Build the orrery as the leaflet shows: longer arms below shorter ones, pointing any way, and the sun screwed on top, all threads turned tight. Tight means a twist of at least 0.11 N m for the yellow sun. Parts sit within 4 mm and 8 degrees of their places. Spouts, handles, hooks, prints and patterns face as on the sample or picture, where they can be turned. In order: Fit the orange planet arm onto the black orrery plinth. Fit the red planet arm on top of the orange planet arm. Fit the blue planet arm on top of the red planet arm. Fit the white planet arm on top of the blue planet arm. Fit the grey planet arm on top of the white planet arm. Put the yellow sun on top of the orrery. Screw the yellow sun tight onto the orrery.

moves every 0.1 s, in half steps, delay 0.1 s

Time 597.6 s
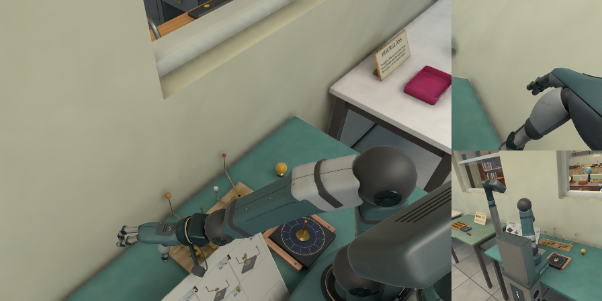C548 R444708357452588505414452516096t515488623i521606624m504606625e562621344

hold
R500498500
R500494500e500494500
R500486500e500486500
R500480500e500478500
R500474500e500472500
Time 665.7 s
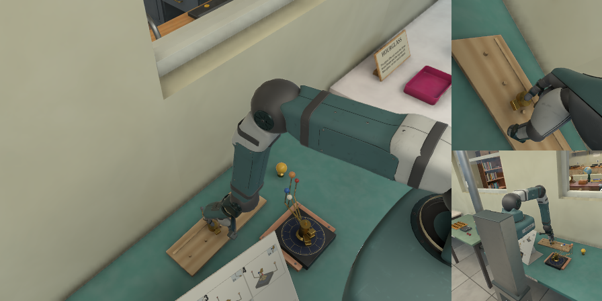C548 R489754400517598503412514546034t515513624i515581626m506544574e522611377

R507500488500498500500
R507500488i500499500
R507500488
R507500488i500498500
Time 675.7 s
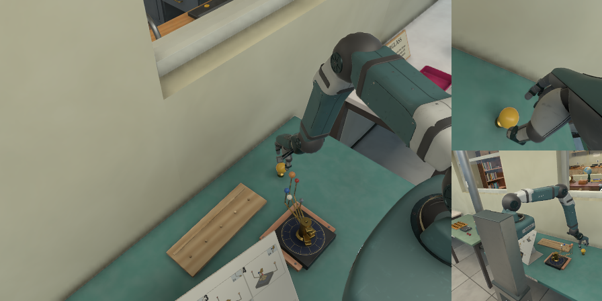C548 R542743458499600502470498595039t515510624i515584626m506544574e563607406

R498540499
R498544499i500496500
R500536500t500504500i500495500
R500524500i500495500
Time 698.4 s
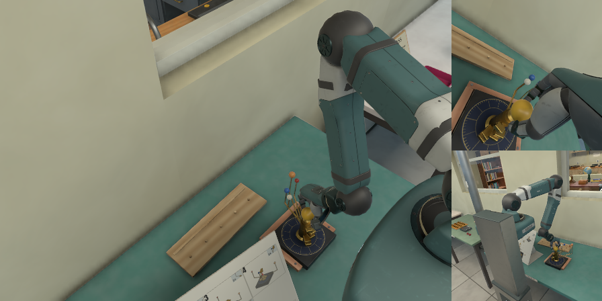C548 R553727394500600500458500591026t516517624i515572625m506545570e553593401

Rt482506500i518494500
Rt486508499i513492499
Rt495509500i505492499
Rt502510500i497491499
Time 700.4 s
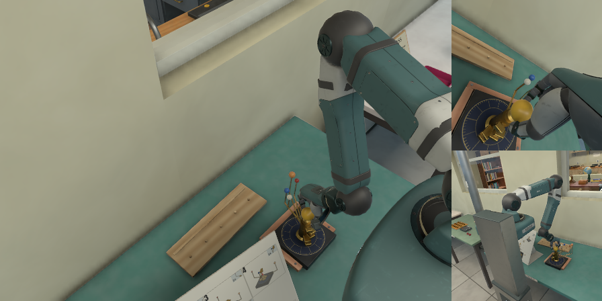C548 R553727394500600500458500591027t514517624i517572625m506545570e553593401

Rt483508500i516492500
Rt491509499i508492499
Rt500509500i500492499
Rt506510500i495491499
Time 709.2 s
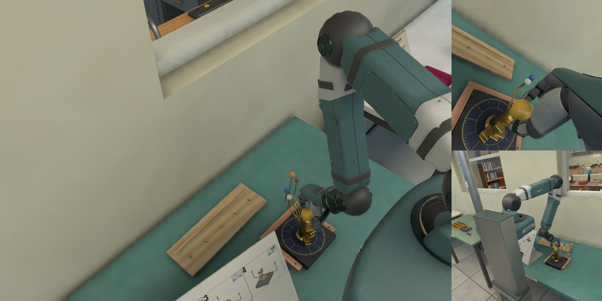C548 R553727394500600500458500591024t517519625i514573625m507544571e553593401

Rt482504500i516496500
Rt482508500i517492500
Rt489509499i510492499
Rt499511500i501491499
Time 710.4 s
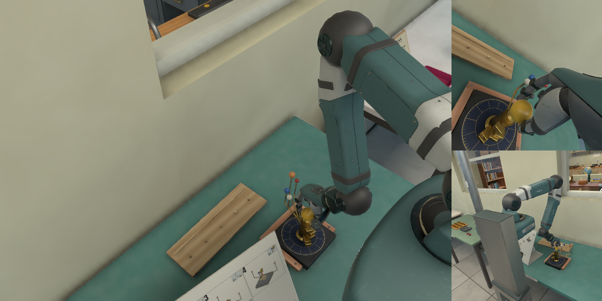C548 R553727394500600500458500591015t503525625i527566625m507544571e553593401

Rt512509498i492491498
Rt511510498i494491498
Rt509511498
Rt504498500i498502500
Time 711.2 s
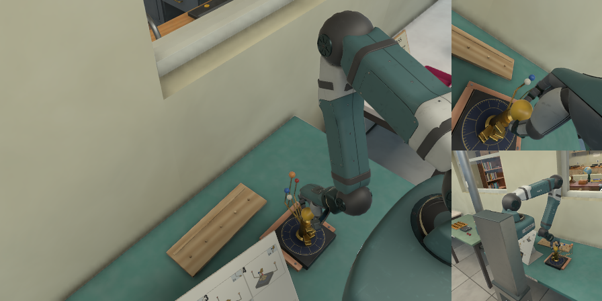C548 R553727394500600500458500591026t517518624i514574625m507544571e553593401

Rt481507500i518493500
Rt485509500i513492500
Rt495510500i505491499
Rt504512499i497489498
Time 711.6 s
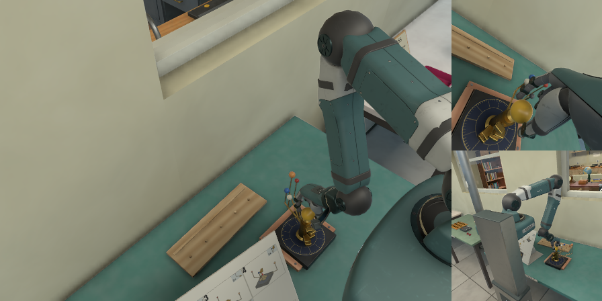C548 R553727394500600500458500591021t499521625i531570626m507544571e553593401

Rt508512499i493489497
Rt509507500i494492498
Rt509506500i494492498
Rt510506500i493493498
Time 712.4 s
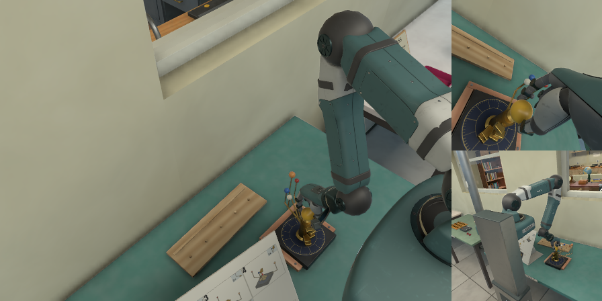C548 R553727394500600500458500591015t503525625i527567626m507544571e553593401

Rt512510498i493491498
hold
Rt505499499i497501500
Rt502496500i498504500
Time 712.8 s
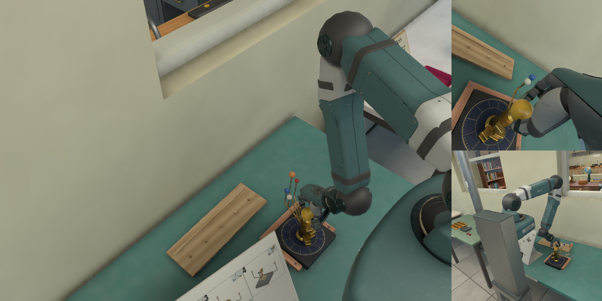C548 R553727394500600500458500591020t515522625i516569625m507544571e553593401

Rt501495500i499505500
Rt496497500i504503500
Rt488500500i512500500
Rt481505500i517495500
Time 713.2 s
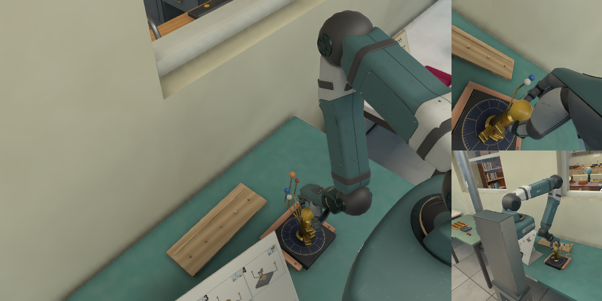C548 R553727394500600500458500591027t516517625i515574625m507544571e553593401

Rt482508500i516492500
Rt491510499i508491499
Rt501511500i499490499
Rt508512500i494489498
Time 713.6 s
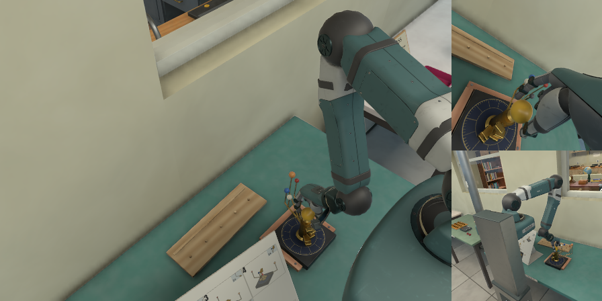C548 R553727394500600500458500591019t496522625i534568626m507544571e553593401

Rt510508500i494491498
hold
Rt510506500i494493498
Rt511506499i493493497
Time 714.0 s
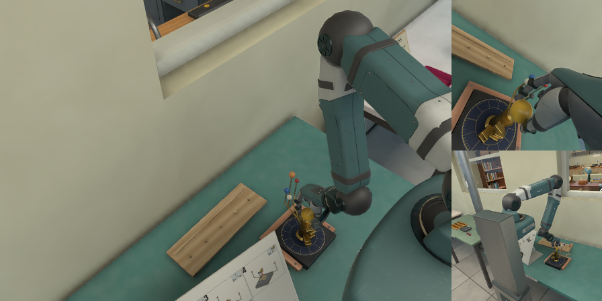C548 R553727394500600500458500591011t499528625i532564625m507544571e553593401

Rt512506498i491494497
Rt513507498i491493497
Rt513508498i491492497
Rt512509498i492491498
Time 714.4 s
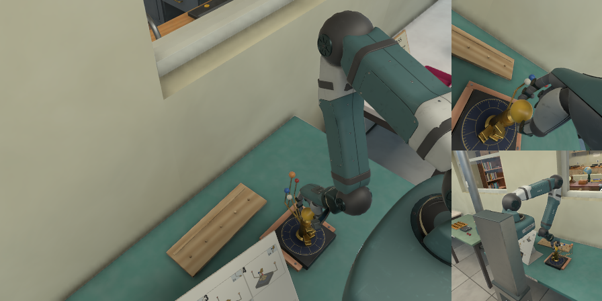C548 R553727394500600500458500591016t504524624i526567625m507544571e553593401

Rt511510498
Rt506500500i497501500
Rt503498500i498503500
Rt502495500i499505500
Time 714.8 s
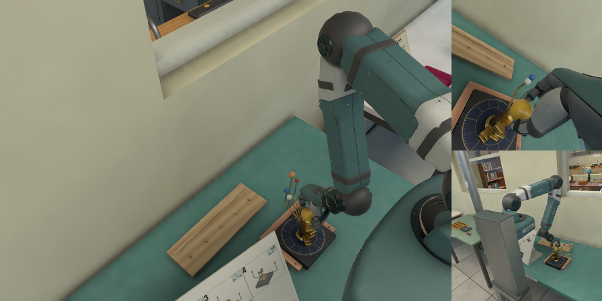C548 R553727394500600500458500591021t515521625i515570625m507544571e553593401

Rt499496500i501503500
Rt491499500i508501500
Rt483503500i515496500
Rt481508500i518493500
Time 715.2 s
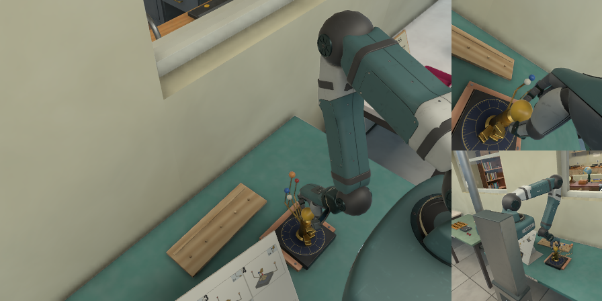C548 R553727394500600500458500591027t514517625i517574626m507544571e553593401

Rt488509499i512492499
Rt498510499i503491499
Rt506511499i496489498
Rt508511500i494489498
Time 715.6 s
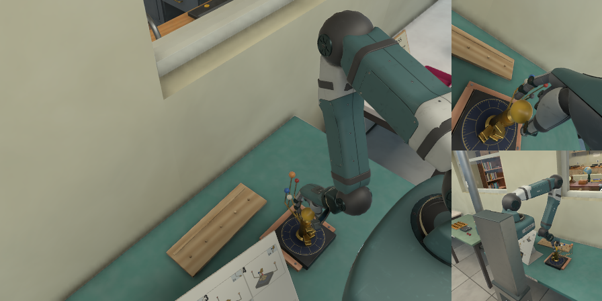C548 R553727394500600500458500591015t496525625i534567625m507544571e553593401

Rt509507500i494492498
Rt509506500i494493498
Rt510506499i493493497
Rt511506499i492493497
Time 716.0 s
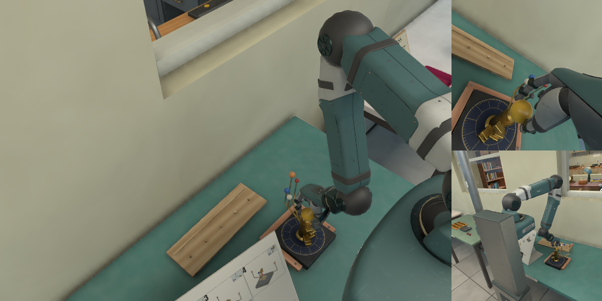C548 R553727394500600500458500591012t499528625i532564625m507544571e553593401

Rt512506498i491493497
Rt513507498i491493497
Rt513509498i492492498
Rt511510498i493491498
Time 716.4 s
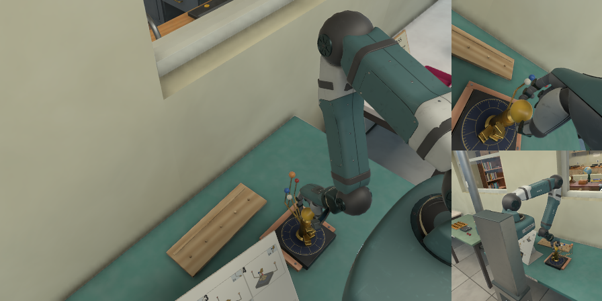C548 R553727394500600500458500591018t507523624i523568625m507544571e553593401

Rt509511498
Rt504499500i497501500
Rt503496500i499504500
Rt501495500i500504500
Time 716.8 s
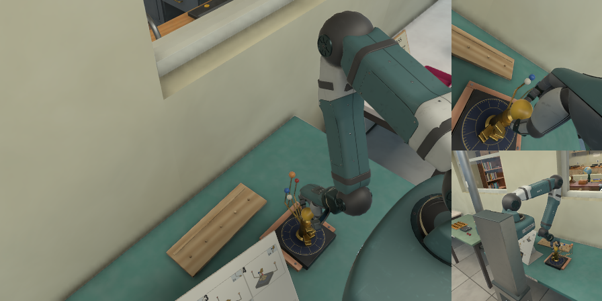C548 R553727394500600500458500591021t516521625i514570625m507544571e553593401

Rt495497500i506503500
Rt486501500i513499500
Rt481506500i518494500
Rt484508500i515492500
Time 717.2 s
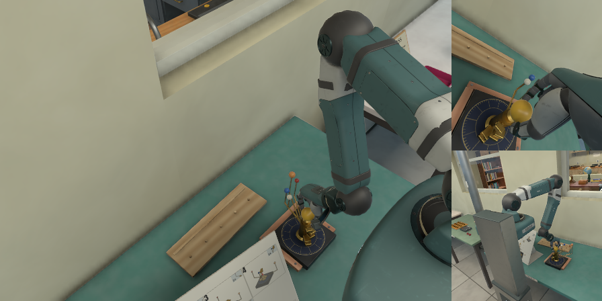C548 R553727394500600500458500591027t510517625i521574625m507544571e553593401

Rt493510499i506491499
Rt503511499i498490498
Rt508512500i494488498
Rt509507500i494491498
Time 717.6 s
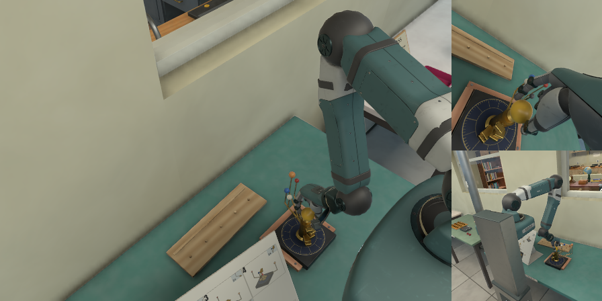C548 R553727394500600500458500591011t497528624i534564625m507544571e553593401

Rt509506500i494492498
Rt510506500i493493498
Rt511506499i492493497
Rt512506498i491494497
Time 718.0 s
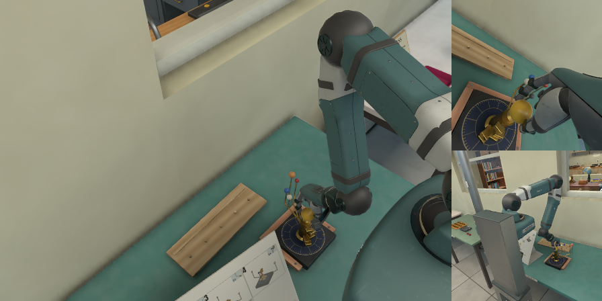C548 R553727394500600500458500591012t500527625i531564626m507544571e553593401

Rt513507498i491493497
Rt513509498i492492497
Rt512510498i493491498
Rt510511498i495490498
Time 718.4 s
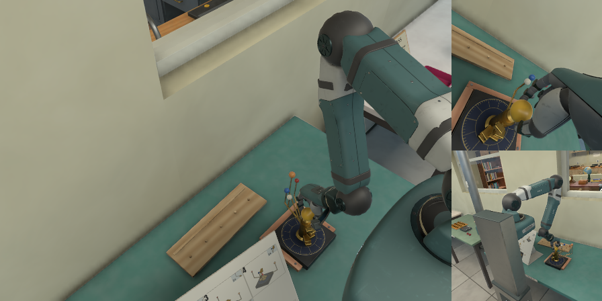C548 R553727394500600500458500591019t509522625i521569625m507544571e553593401

Rt505500500i496500500
Rt503497500i498503500
Rt502495500i499504500
Rt498497500i503503500
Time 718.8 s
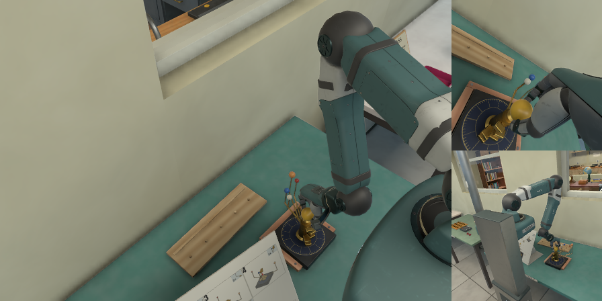C548 R553727394500600500458500591022t516521625i514571625m507544571e553593401

Rt489499500i510500500
Rt482504500i517496500
Rt482508499i517492499
Rt490509499i510492499
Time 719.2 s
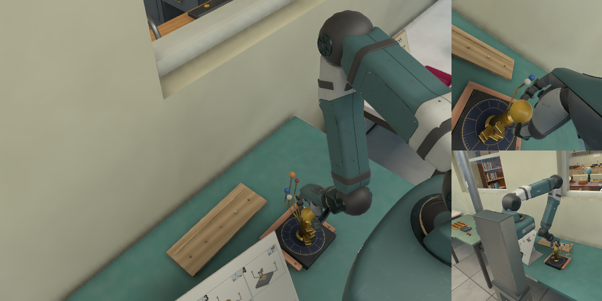C548 R553727394500600500458500591026t509517625i521573626m507544571e553593401

Rt499510500i501491499
Rt506512500i495489499
Rt508511500i494489498
Rt509507500i494492498
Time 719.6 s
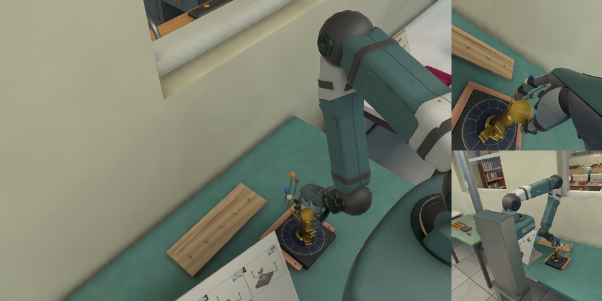C548 R553727394500600500458500591011t497528625i534564625m507544571e553593401

Rt509506500i493493498
Rt510505499i492493497
Rt512506499i492493497
Rt513507498i492493497
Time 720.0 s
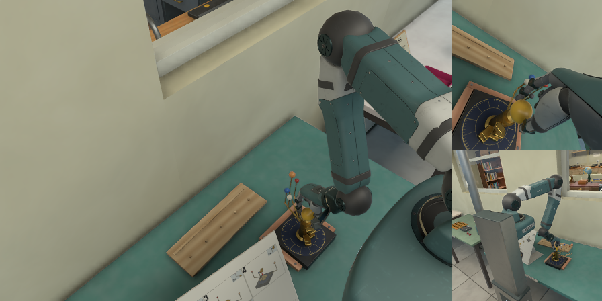C548 R553727394500600500458500591013t501526625i529565626m507544571e553593401

Rt513508498i491492497
Rt513509497i492491497
Rt511511498i494490498
Ri497490498
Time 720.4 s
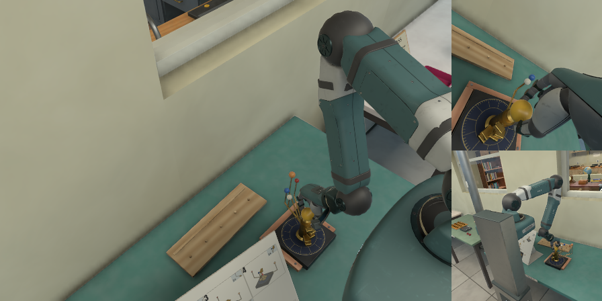C548 R553727394500600500458500591020t511522625i519569625m507544571e553593401

Rt504499500i498502500
Rt503495500i499505500
Rt500496500i500504500
Rt493498500i507502500
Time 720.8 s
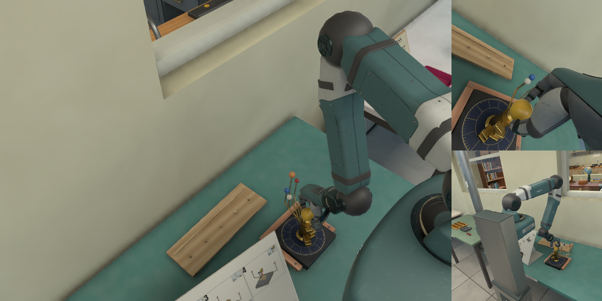C548 R553727394500600500458500591024t517520625i514572625m507544571e553593401

Rt484502500i514498500
Rt481507500i518493500
Rt486509499i513492499
Rt496510499i505491499
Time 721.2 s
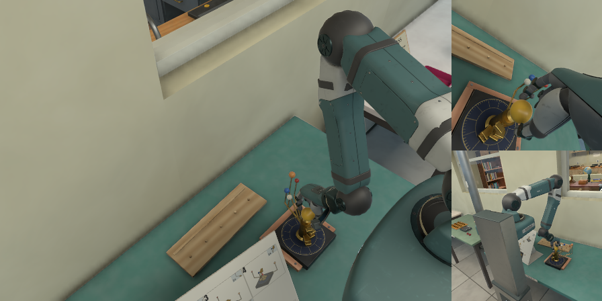C548 R553727394500600500458500591023t502520625i528572626m507544571e553593401

Rt504511499i497490498
Rt508511500i494489498
Rt509507500i494491498
Rt509506500i494492498
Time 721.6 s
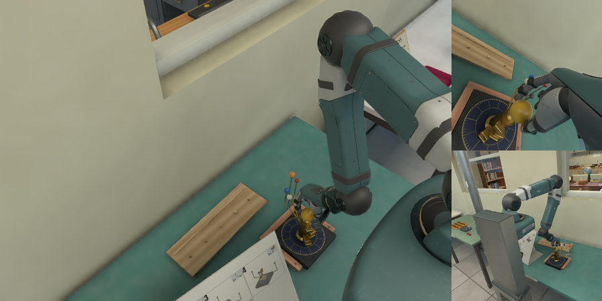C548 R553727394500600500458500591010t498529624i533563625m507544571e553593401

Rt510506500i493493498
Rt511506499i492493497
Rt512506498i491493497
Rt513507498i491493497
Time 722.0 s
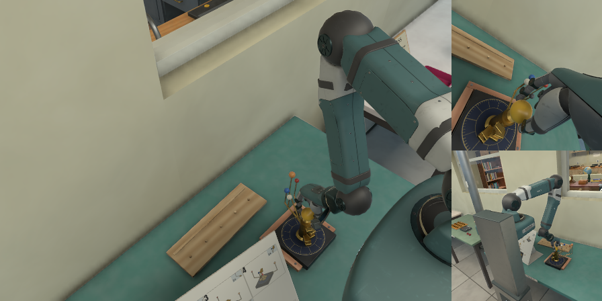C548 R553727394500600500458500591014t502526625i529566625m507544571e553593401

Rt513509498i492492498
Rt512510498i493491498
hold
Rt505500500i497501500
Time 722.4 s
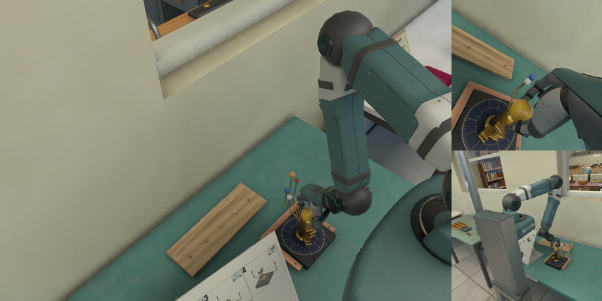C548 R553727394500600500458500591020t511522625i519570625m507544571e553593401

Rt503496500i499503500
Rt502496500i499504500
Rt496497500i504503500
Rt487500500i511500500
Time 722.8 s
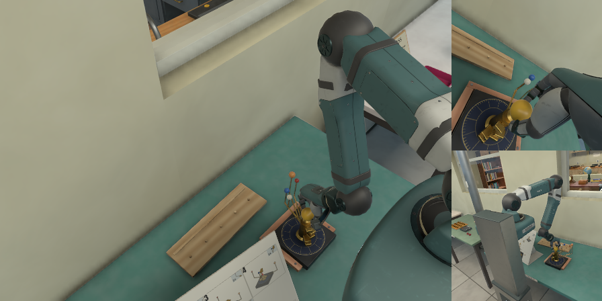C548 R553727394500600500458500591024t517519625i515572626m507544571e553593401

Rt481505500i517495500
Rt483508499i516492499
Rt491509499i508491499
Rt501511500i500490499
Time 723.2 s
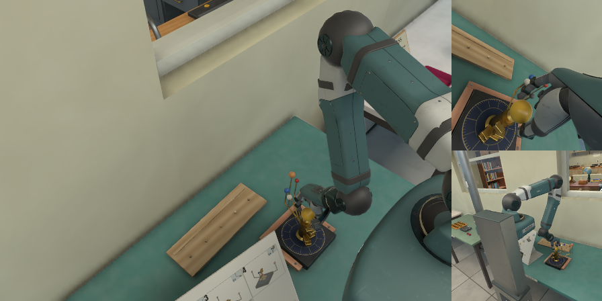C548 R553727394500600500458500591021t499521625i532570625m507544571e553593401

Rt507512500i494489498
Rt510508500i494491498
Ri494492498
Rt510506500i494493498
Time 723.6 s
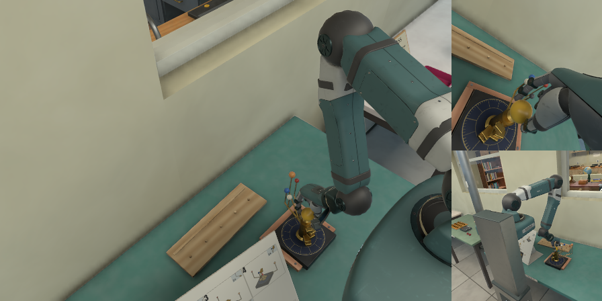C548 R553727394500600500458500591010t498529625i533563625m507544571e553593401

Rt510506499i492493497
Rt512506498i492493497
Rt513507498i491493497
Rt513508498i491492497
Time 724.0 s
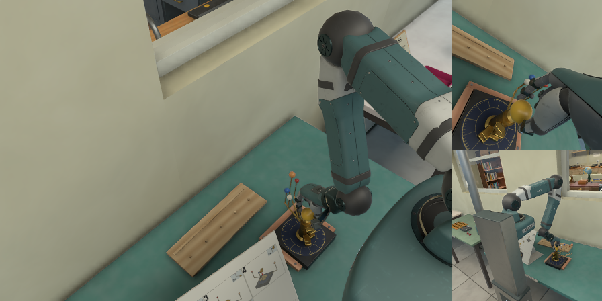C548 R553727394500600500458500591016t503525625i527567625m507544571e553593401

Rt513509498i492491498
Rt511511498i494490498
Rt508500500i496500500
Rt506498500i497503500
